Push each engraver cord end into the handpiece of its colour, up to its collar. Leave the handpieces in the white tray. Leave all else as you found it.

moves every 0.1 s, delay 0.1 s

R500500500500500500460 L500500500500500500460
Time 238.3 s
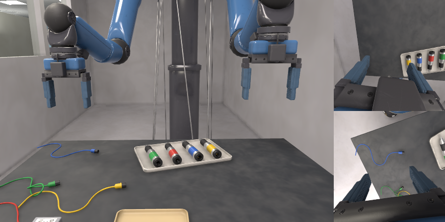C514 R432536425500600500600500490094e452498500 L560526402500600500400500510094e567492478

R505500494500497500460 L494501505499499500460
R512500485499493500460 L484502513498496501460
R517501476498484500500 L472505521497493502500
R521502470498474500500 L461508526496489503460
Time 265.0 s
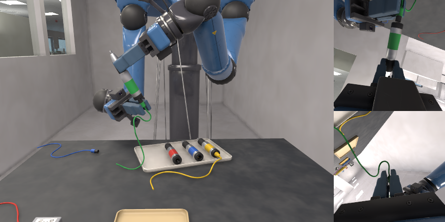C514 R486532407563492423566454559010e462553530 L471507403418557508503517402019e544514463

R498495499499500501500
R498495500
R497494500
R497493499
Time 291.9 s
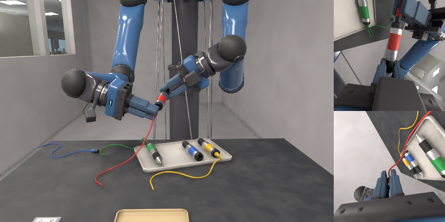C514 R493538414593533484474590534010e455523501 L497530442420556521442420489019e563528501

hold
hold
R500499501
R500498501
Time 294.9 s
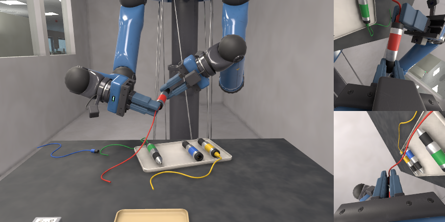C514 R494536418593533484474590534010e456525505 L498530443420555522442419490019e563528502

hold
hold
hold
R497500501
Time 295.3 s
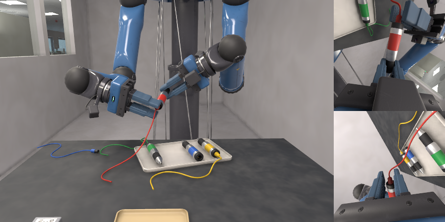C514 R494536418593533484474590534024e456525505 L497529444420555523442419490019e563528502

R490500501
R478504501502501501500
R466512500505502504500
R459518500510505507500 L498503499499499497500
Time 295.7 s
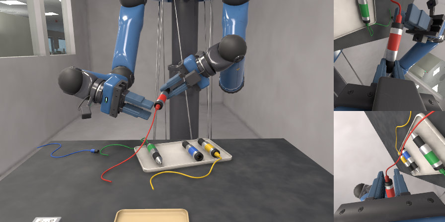C514 R483540418591538483471587539024e453524504 L498530443420556522441420490019e563528502

R458520500515509511500 L495510496498498491500
R461520500519512514500 L490514493497496483500
R464519500520514516500 L485514492495493476500
R467517501520516517500 L485515491494491473500
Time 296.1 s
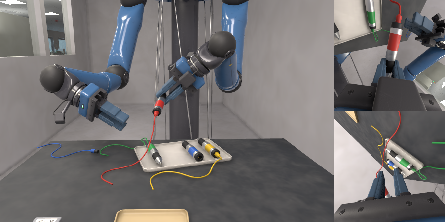C514 R468548418580557481465569564024e449523503 L493535441434574515425435489019e558526499

R469516503521518517500 L489517490493491472500
R472513503520521518500 L496522490493491472500
R476510504518522518500 L502527489493491473500
R481508505516523518500 L509533487492491475500
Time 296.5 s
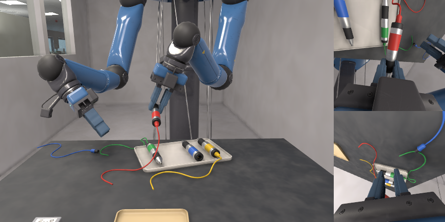C514 R455554419555581481476537590024e449523503 L491545436469595500406470482019e548523497

R484505506514525518500 L515537487492491477500
R487501507512526518500 L518537488493493481500
R490499508511526518500 L517534490494495485500
R491496510509527518500 L514529493496496490500
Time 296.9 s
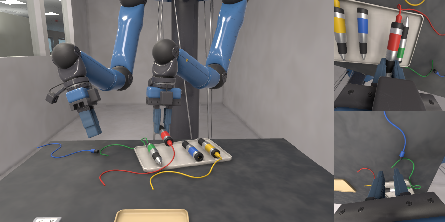C514 R449555422524596483506516599024e454525505 L497561431499599488404496473019e545523499

R492492512506527518500 L510524496498498495500
R490491514504522515500 L506518498
R485493514502513509500 L504511499
R486496511501505504500 L502505500
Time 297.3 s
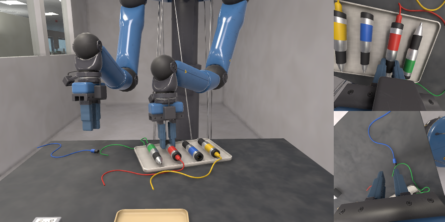C514 R444552428498599485534514593024e458526508 L501569429504599487404500471019e546524500

R492499505 L500502500
R498500501
hold
hold
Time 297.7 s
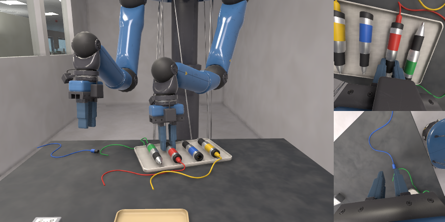C514 R442552429497599486535514593024e457527509 L500570429504599487404500471019e546524500

hold
hold
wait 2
R501499500 L500500500500500500521
hold
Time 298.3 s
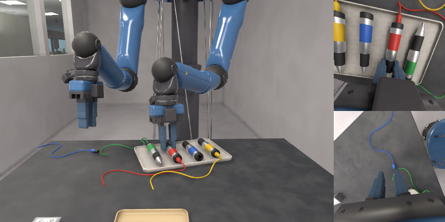C514 R442552429497599486535514593024e457527508 L500570429504599487404500471019e546524500

hold
hold
hold
hold
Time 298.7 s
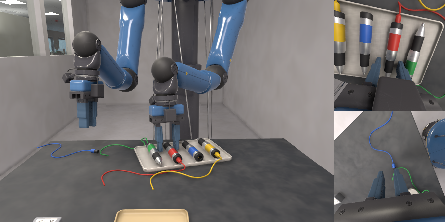C514 R442551429497599486535514593024e457527508 L501570429504599487404500471040e546524500

R500513501504499499500 L501496501
R500536503512497498500 L502490502
R500539504513497498500 L510483504500499500500
R500520502 L524477506
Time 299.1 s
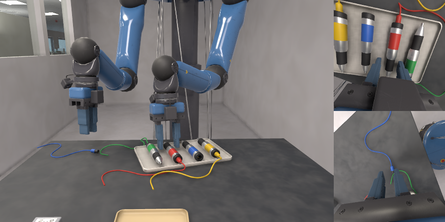C514 R442561430499600497532503595024e457526506 L501567430504599487404500471040e547524501

R500504500501499500500 L531479508500499500500
L529490509500499500500
R501498501 L519498507500499499500
L508500503
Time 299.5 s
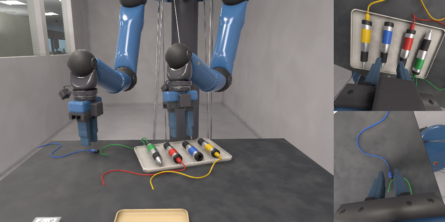C514 R442564430500600500531500595024e457525506 L513560433503599486405499470040e553527505

hold
hold
R500500500
hold
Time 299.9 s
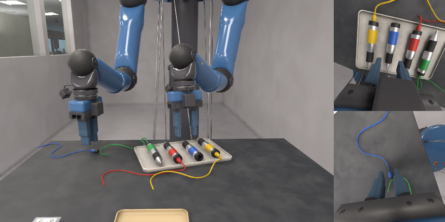C514 R442564430500600500531500595024e457525506 L514560433504599487405500469040e553527505

hold
L501499501
hold
hold
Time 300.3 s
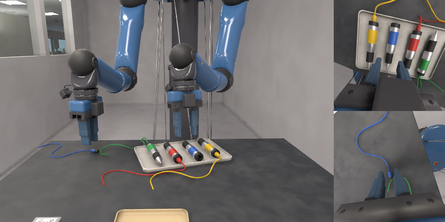C514 R442564430500600500531500595024e457526506 L514560434504599486405500469040e553528505

hold
R500506500 L500509499
R500513500500499499500 L501518498
R499514500 L501519498
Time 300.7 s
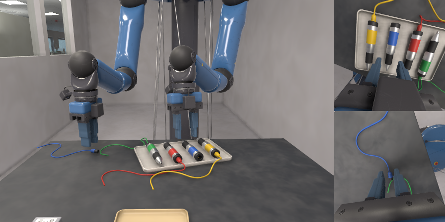C514 R442567430500600500531500595024e457526506 L514564433505599487405500469040e553528505

R499512500 L501515498500499501500
R500508500 L501511498
R501505500 L501507499500500500500
L500503500
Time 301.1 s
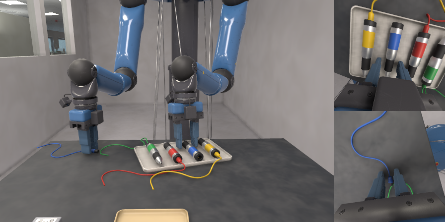C514 R442571430501600500530500595024e457526507 L515569432504599487405500469040e554528506

hold
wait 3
R500500500500500500476 L500500500500500500460
hold
hold
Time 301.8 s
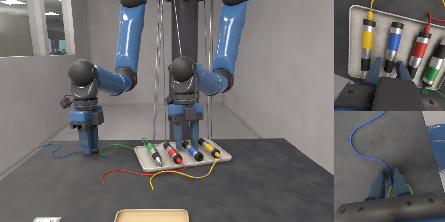C514 R442571430501600500530500595017e457526507 L515570432504599487405500469040e554528506

hold
hold
hold
hold
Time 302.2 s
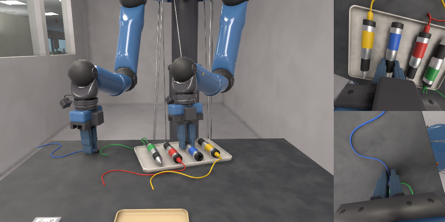C514 R442571430501600500530500595010e457526507 L515570432504599487405500469019e554528506

hold
R501496499 L499495499
R504489497 L498488498
R512484491501493499500 L495483492496507499500
R524481481503483497500 L490481483488520496500
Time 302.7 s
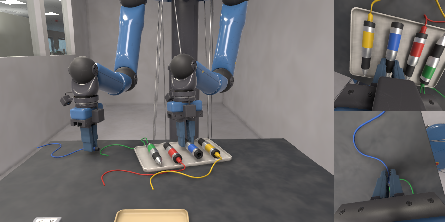C514 R444567428501600501526499596010e457525504 L513565431504599484404500473019e553527505

R533482474504474495500 L486484475483528493500
R536486471504468493500 L484489470481531491500
R536491472504465491500 L483493467480532488500
R535493474503463490500 L482494466479530486500
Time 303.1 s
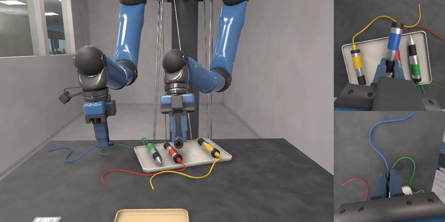C514 R460561416509599510480492598010e460516489 L507560418504590457402512517019e551527505

R534493476502461488500 L480493465480528484500
R534493478501461487500 L478491464481526483500
R531492480500466488500 L479490466483522484500
R526492484499475490500 L482490472487516488500
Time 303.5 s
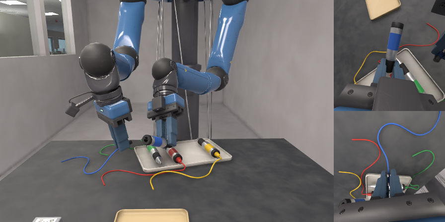C514 R474558406518596520430498571010e464502474 L498557402503574433421543544019e547525503

R518493489499485494500 L487491482492509493500
R508496496 L495495493
R502498500500499499500 L499498499499501499500
hold
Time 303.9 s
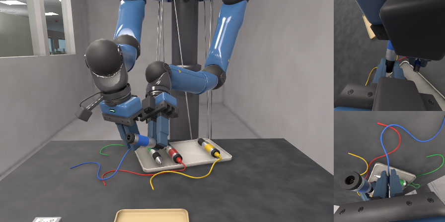C514 R479557403520595522421503561010e466496470 L495555398502569428428551547019e545524501

hold
hold
hold
R500500500
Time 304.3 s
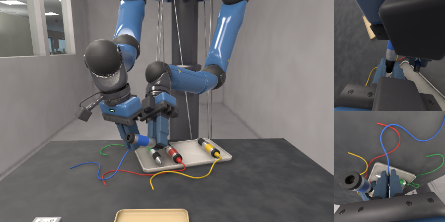C514 R479557403521595522421503561010e465496470 L494555398502569427429552547019e545524501

R501501503500504501500 L505500501497503498500
R503502508502512502500 L513502503493508492500
R503503513505521502500 L522502503488513485500
R502503514507528503500 L529498501483519478500
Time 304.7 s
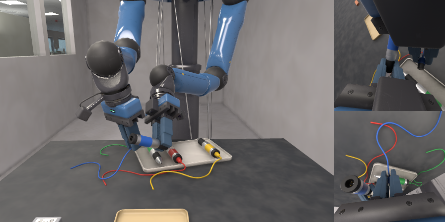C514 R480558406522595522433499574010e465501473 L500556398501561421441564549019e550527506

R500502508508533504500 L530494501479521472500
R499499496509534504500 L527490503477519470500
R500497488509530504500 L519487505477516469500
R503495486507524503500 L512484507477513467500
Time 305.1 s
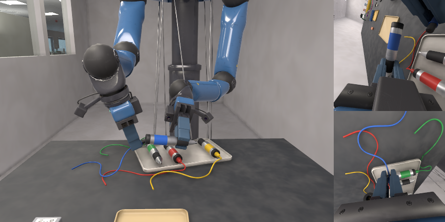C514 R480558405527594522476485596010e464500472 L511552399497533406491594533019e561532519

R504496491504515502500 L504485509479510470500
R503498496501506501500 L496488509483507477500
R502498500 L494492506489504485500
R503498501
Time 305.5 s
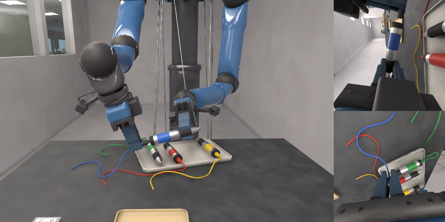C514 R481556403529593521489481598010e464497470 L511547403493510401529595508019e564533523

R503499500 L500499500499500499500
R502499500
L500499500
hold
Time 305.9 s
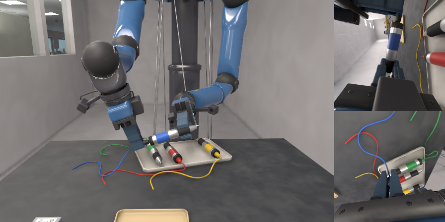C514 R482556403529593521489481598010e465497470 L511547403493510401529595507019e564533523

hold
hold
hold
R500500500
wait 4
R500499501500501500500
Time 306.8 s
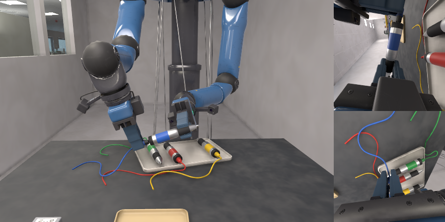C514 R482556403529593521489481598010e465497470 L511547403493510401529595507019e564533523

R502498501
R504498501
R505498501
R505498501
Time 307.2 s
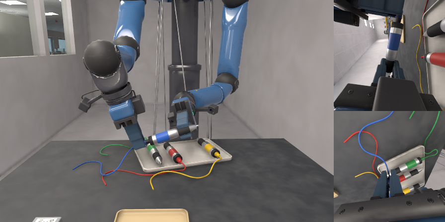C514 R483556403529593521490481598010e465498471 L511546403494510401529595507019e564533523

R506498501
R507498501
R508497501
R509497501
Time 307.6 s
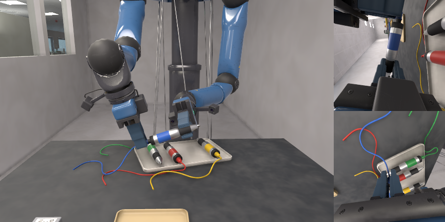C514 R485555403528594521490481598010e466498471 L511546403494510401529595508019e564533524

R509497501 L497500500
R510497501
R510496501
R509496501
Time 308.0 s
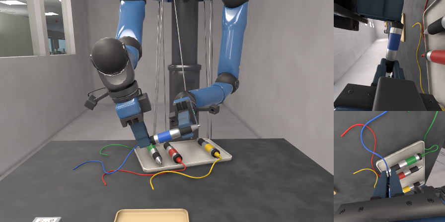C514 R486555403527594521490481598010e467498471 L512546403494510401529595508019e564533524

R510496501
R500500500500500500500 L500499500500500500500
R499500500500500498500
hold
